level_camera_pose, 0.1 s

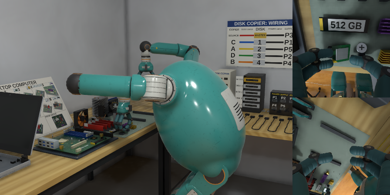R -5 321 1999, 0 100 0, 100 0 3, 30, tips 0 -24 130, 12 23 131, -12 23 131. L -118 484 1609, -3 100 -5, 49 6 87, 28, tips 0 23 130, 12 -22 131, -12 -22 131. Base. Camera 500, 0 19 98, 100 1 0
R499580750500600500600500503030t500500500i500500500m500500500 L470621652497600495549506587028t500500500i500500500m500500500 B500500500

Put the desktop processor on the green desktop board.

Rt500499500m500501500 L470622652497600494549506587028t500499500i500501500m500501500
